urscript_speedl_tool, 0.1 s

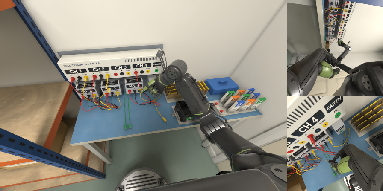R -3 418 400, -83 55 -10, 39 69 61, 0, tips 15 37 124, 16 58 125, 6 45 62, -10 43 56, -22 41 51. L -217 563 -60, 75 -66 5, -7 -15 -99, 10, tips 15 -34 125, 21 -59 126, 4 -59 126, -13 -60 122, -28 -62 109. Base. Head -9 49. Camera 610, 0 75 66, 100 0 0

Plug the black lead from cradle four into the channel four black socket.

speedl(in_tool([0.089, 0.001, -0.040, 0.20, 1.00, 1.12]), a=5) # right
rq_move(255) # right
set_thumb([0.000, 0.000, 0.000]) # right
set_index([0.000, 0.000, 0.000]) # right
set_middle([0.000, 0.000, 0.000]) # right
set_ring([0.000, 0.000, 0.000]) # right
set_little([0.000, 0.000, 0.000]) # right
speedl(in_tool([0.000, 0.000, 0.000, 0.00, 0.00, 0.00]), a=5) # left
rq_move(229) # left
set_thumb([0.000, 0.000, 0.000]) # left
set_index([0.000, 0.000, 0.000]) # left
set_middle([0.000, 0.000, 0.000]) # left
set_ring([0.000, 0.000, 0.000]) # left
set_little([0.000, 0.000, 0.000]) # left
set_base([0.000, 0.000, 0.00])
set_head([0.00, 0.00])
